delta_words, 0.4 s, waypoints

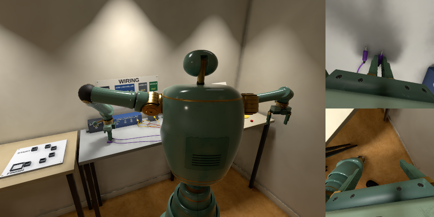R 784 524 1013, 0 100 0, 100 0 -1, 110. L -373 631 997, -1 100 1, -13 -1 99, 11. Base. Camera 646, 0 38 93, 100 0 0

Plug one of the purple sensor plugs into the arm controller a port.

R right 0 L right 27 up 52 away 28 cw 14 close 11
